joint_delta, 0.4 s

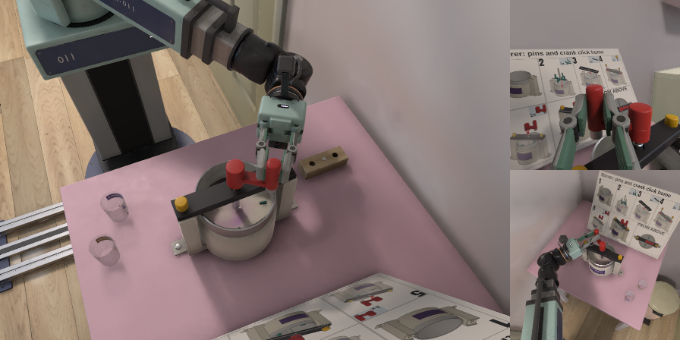R joints -37 77 21 20 -105 -73 107, 629 171 1017, 82 -54 19, -55 -84 0, 19. Torso joints 594. Camera 892 12 1479, -49 24 -84, 41 91 3

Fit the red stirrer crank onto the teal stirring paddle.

R500491501501498497508481
